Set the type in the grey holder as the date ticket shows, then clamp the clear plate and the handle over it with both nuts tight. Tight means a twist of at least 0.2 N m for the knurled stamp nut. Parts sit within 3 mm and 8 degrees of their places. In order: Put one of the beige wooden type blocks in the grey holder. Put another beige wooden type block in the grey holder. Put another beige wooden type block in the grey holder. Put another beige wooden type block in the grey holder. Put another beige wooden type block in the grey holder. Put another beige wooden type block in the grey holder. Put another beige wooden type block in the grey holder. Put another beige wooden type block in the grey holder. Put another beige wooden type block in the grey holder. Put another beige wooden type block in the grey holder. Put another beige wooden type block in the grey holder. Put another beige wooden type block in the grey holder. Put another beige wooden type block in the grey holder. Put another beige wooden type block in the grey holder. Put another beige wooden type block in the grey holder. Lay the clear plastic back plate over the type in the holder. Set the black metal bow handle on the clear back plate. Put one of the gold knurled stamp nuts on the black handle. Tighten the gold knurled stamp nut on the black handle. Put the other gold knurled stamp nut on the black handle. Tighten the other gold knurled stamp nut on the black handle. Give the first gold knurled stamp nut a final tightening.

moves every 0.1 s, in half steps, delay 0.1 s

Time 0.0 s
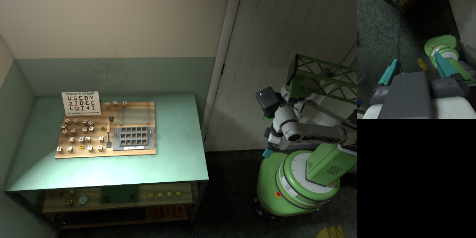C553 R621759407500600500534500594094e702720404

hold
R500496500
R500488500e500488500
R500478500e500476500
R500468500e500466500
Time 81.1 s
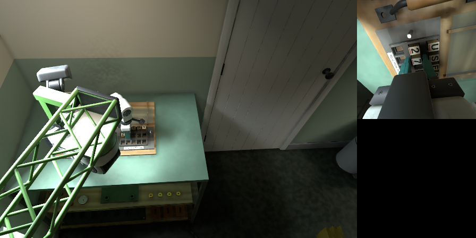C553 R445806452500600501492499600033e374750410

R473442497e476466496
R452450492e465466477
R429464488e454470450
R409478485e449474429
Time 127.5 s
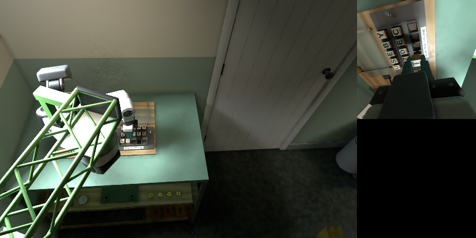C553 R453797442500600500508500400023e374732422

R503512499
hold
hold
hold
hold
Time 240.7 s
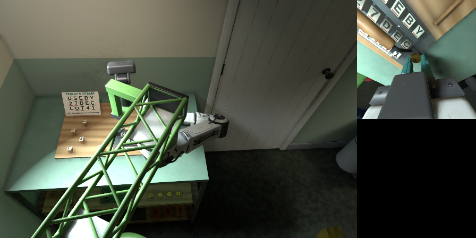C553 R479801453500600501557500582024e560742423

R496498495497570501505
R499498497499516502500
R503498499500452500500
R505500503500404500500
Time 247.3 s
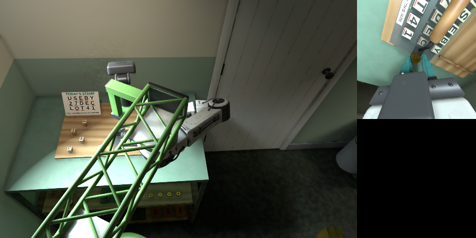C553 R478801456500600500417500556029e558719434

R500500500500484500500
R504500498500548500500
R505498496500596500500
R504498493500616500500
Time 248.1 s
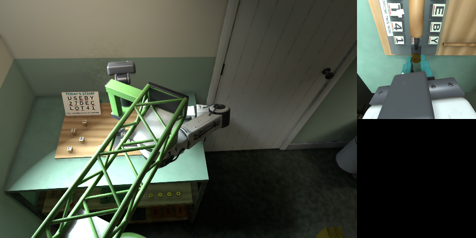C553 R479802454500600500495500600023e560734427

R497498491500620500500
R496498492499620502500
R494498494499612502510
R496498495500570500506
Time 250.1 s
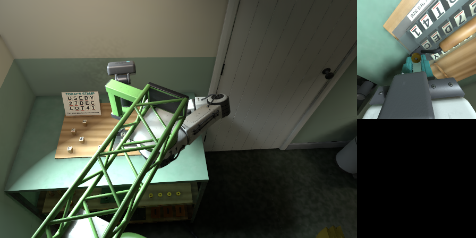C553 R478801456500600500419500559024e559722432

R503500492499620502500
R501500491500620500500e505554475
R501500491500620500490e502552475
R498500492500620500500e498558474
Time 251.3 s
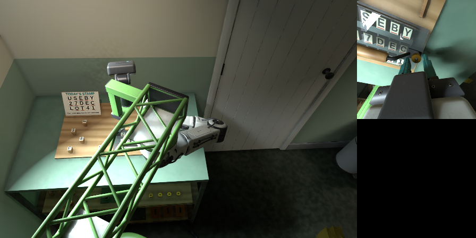C553 R479802453500600500571500571030e559743422

R503498507500380500500
R502498508500380500500e505434528
R502500508500380500500
R497500508500380500500
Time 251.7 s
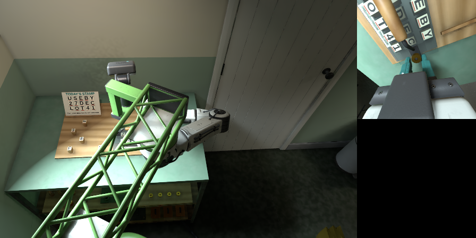C553 R479802454500600500490500600029e560730428

R496500507500380500500
R494498506500380500500
R495498504500388500471e488444525
R496498502500430500500
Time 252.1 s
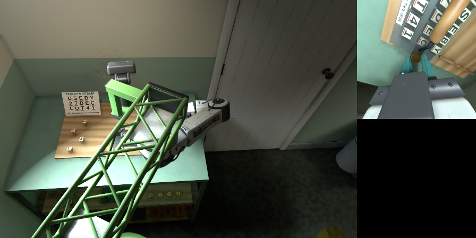C553 R478802456500600500417500556029e558719434

hold
hold
hold
hold
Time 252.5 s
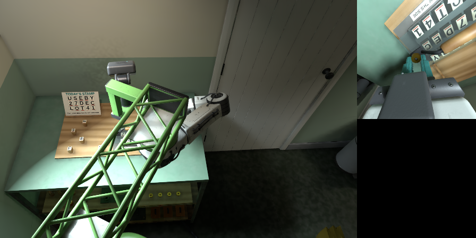C553 R478802456500600500407500538024e557717435

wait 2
R501500498502550501500
R505500496502600501500
R504500493499620502500
R503500492499620502500
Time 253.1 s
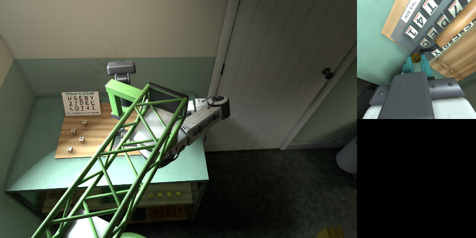C553 R479802455500600500426500567024e559722432

R501500491500620500500e507550476
R501500491500620500500
R498500492500620500500
R497500491499620502500
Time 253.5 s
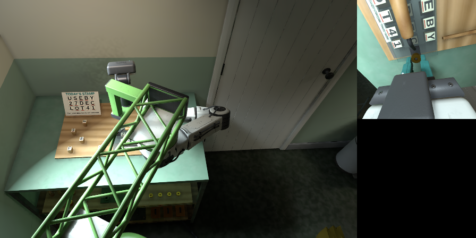C553 R479802454500600500506500600023e560734427

R496500492499620502500
R494500494500612500510
R496500495500570500506e492534487
R498500499499516502500
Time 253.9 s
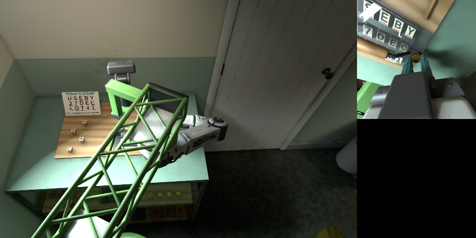C553 R478802452500600500584500555023e558749420

R502500501499454502500
R504498505500408500500
R506498506500386500500
R503500507500382500500e508434527
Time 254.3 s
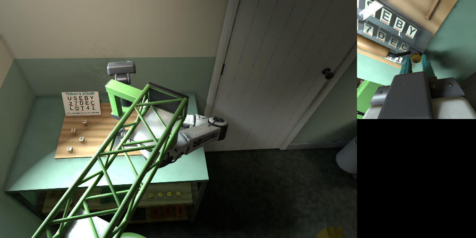C553 R479802453500600500555500584029e560740424

R500500507500382500500
R500500507500382500500
R498498506500382500500
R498498506500392500470
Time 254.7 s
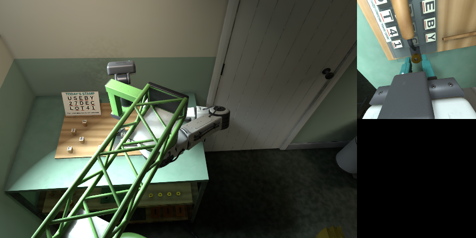C553 R479802454500600500482500598029e560730428

R498498503500434500500
R500500500500482500500
R501500498502532501500e504508493
R502498497500568500500
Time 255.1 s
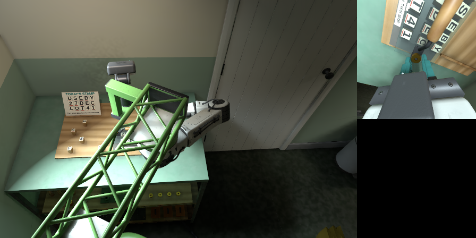C553 R479802455500600500437500578025e559724432

R502498494500584500500
R502498494500580500500
R501498496500550500500
hold
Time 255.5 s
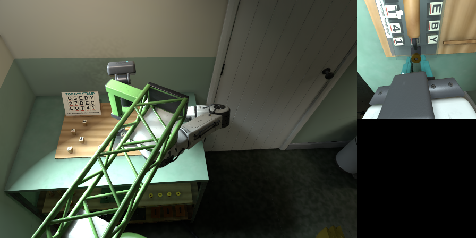C553 R479802454500600500490500600024e560732428

hold
hold
R499500497500538500500
R499500494500576500500
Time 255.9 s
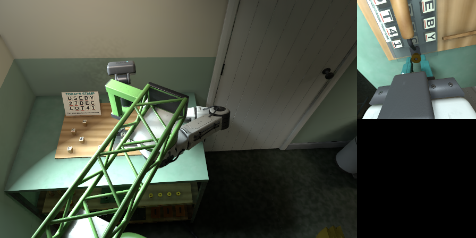C553 R479802454500600500497500600024e560734427

R500500493500592500500
R497500493500594500500
R497500493500594500500e493548478
R496500495502586501500
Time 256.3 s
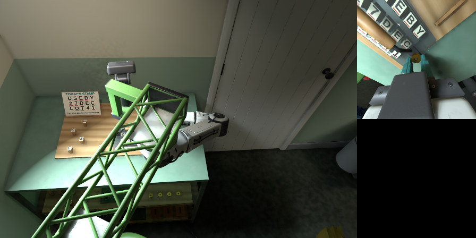C553 R479802453500600500560500580024e559744422

R498500496500554500500
R499500497499520502500
R499500497499504502500
hold
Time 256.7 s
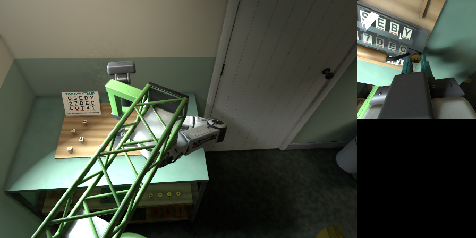C553 R478802453500600500582500557024e558748421

hold
R499500497500500500510
R499500497500500500505
hold
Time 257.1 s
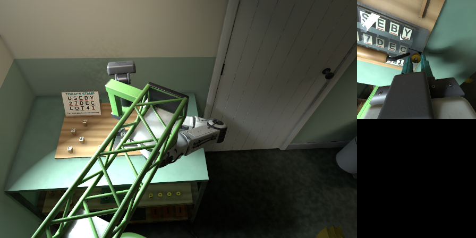C553 R478802453499600501583500556024e558748420

hold
R500498500498492499500
R503498502498456499500
R504500505500416500500e513448521
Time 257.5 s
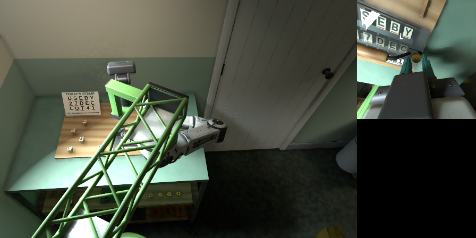C553 R479802452500600500575500566029e559746421

R504500505502398501500
R503498507500396500500
R501498506500394500500
R500500507500394500500
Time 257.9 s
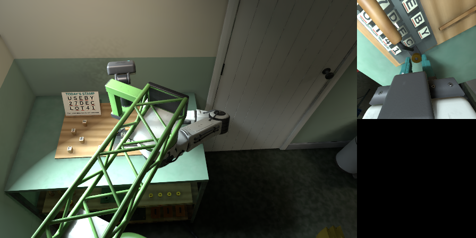C553 R479802454500600500508500600029e560734426

R500500507500394500500
R498498506500394500500e495444525
R496498507500396500500
R494498506500402500471
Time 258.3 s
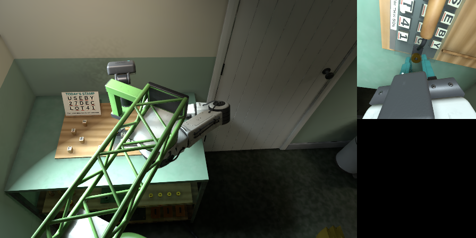C553 R479802455500600500443500582029e560726430

R498498503500438500500
hold
R500500500500496500500
hold
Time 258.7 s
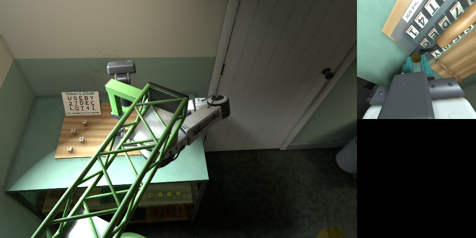C553 R478802456500600500417500555023e558720434

hold
R500500500502506501500
R501500498502532501500
R502500497500558500500
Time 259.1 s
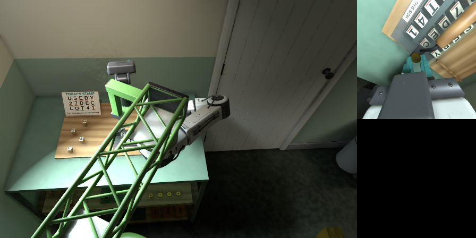C553 R479802456500600500422500562022e559721433

R502500497500572500500e507530486
R501500496500574500500
R502500494500574500500
R501500496499568502500
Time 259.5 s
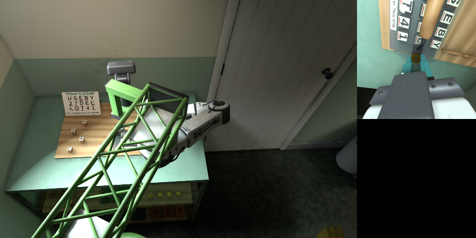C553 R479802455500600500464500593022e560728430

R501500496499544502500
hold
hold
hold
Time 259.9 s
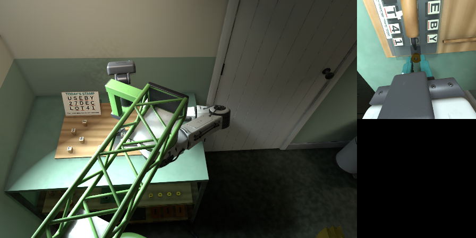C553 R479802454500600500483500598022e560731428

R499500497500530500500
R499500494500560500500
R499500494500574500500e500532486
R499500494500576500500
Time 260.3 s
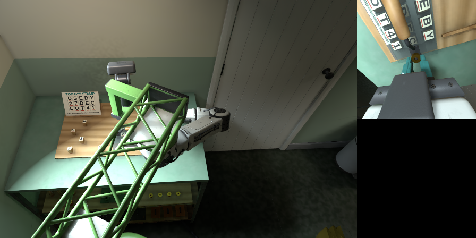C553 R479802454500600500517500599022e560735426

R497500493500576500500
R496500495500570500500
R498500496500546500500
hold
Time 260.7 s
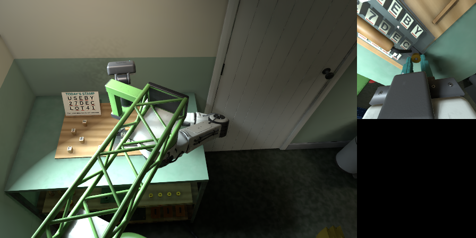C553 R479802453500600500558500581024e560742423

hold
hold
R501500498499502502510
R501500498499502502505
R501500498498500499500
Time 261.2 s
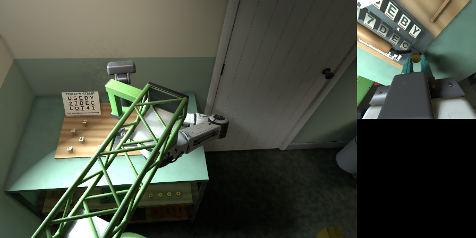C553 R479802453499600500560500580024e560743422

hold
R500500500500500500500
hold
hold
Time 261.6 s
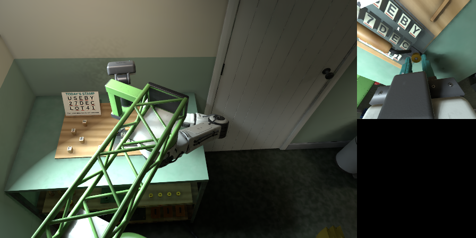C553 R479802453500600500560500580029e560743423

hold
R500486500500500500503
R497470501
R491454499500494500500
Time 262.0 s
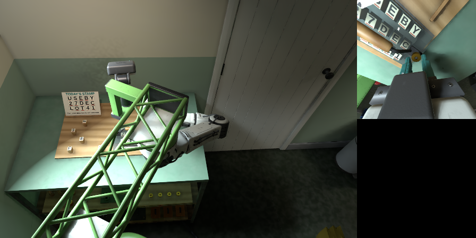C553 R479799453500600500560500580029e560741423

R479444498500484500500
R458444498500466500500e473458551
R433452496500448500500
R407468495500434500500
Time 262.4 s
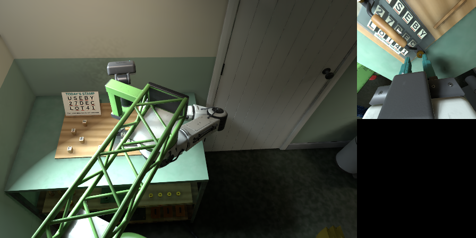C553 R470788452500600500539500592032e554734433

R391482494500426500500
R385492492500422500500
R385498492500424500500
R389510493500426500500
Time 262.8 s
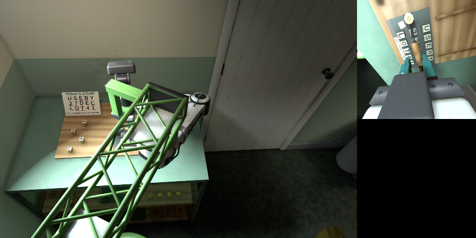C553 R446785451500600500484500599032e532730450

R398520494500432500500e399494543
R421532495501448503500e426504525
R449540497501468503500e452512511
R475540498500484500500e474518502
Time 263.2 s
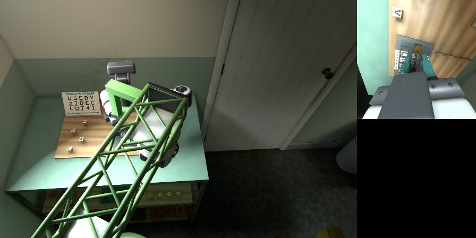C553 R429792450500600500447500585032e515731456

R493532500
R500516500
hold
R500500500
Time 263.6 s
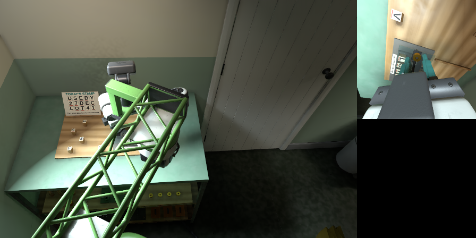C553 R428796450500600500445500584032e513733456

hold
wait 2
R502510501
R502522501
R502526501
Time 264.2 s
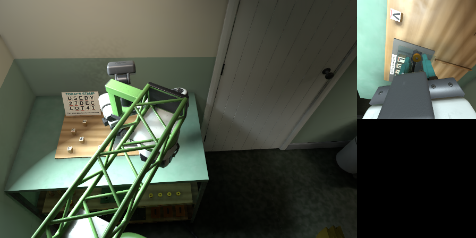C553 R428799450500600500445500584032e514734455

R500522500502500501500
R500514500
R500504500
hold
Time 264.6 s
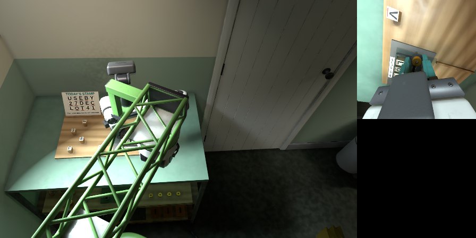C553 R428802450500600500445500584032e514736455

R500498500500500500468
hold
hold
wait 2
R500500500
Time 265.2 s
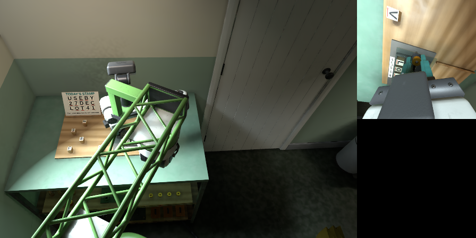C553 R428802450500600500445500584023e514736455

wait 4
R500502500
hold
hold
R499502502500526500500
R499502502500548500500
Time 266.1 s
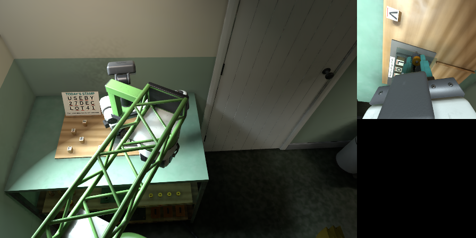C553 R428802450500600500451500587022e514737454

R499502502499540502500
hold
hold
hold
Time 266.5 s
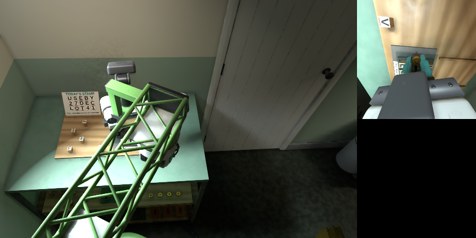C553 R428802450500600500466500594022e514739453

R499502502500530500500
R499502502500558500500e500518493
R499502502500570500500
R499502502500566500500
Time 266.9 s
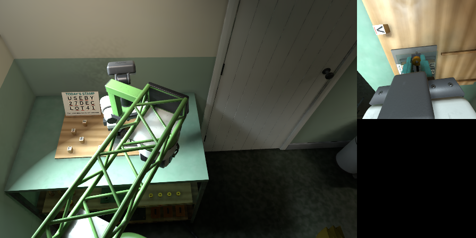C553 R428802450500600500496500600023e514742452

R499502502500544500500
hold
hold
hold
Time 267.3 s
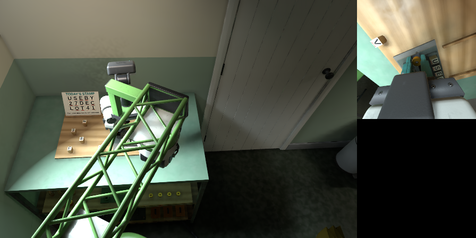C553 R428802450500600500515500599024e514745451

R500500500500502500510
R500500500500502500508
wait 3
R500500500
R500494500
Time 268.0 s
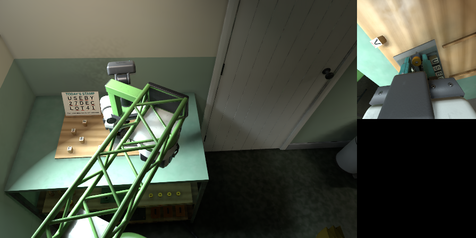C553 R428802450500600500516500599032e514745451

R500482500
R500464500
R500448500
R500430500500500500528
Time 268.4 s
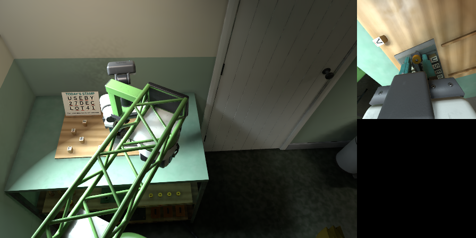C553 R428797451500600500516500599032e514742452

R501416498e498432525
R500414500e500410529
R498424499e498430521
R498442499e499456512
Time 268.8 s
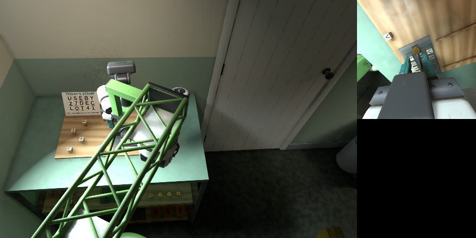C553 R428779451500600500516500599035e514728457

R501460498500500500500e498474506
R500476500
R500490500
hold
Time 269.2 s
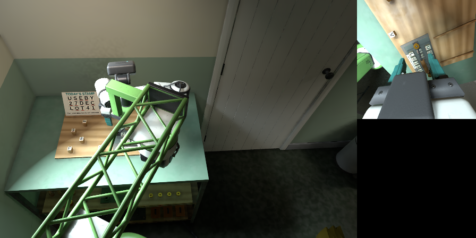C553 R428772450499600500516500599060e513724458

hold
hold
hold
hold
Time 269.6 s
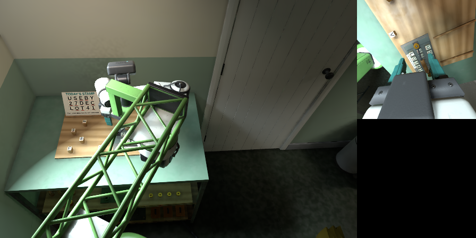C553 R428772450499600500516500599060e513724458

hold
hold
hold
hold
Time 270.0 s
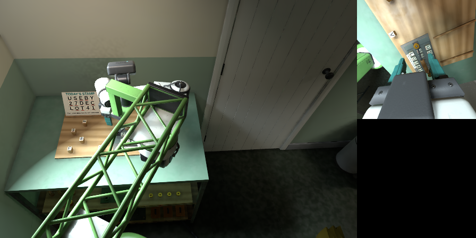C553 R428772450500600500516500599060e513724458

done
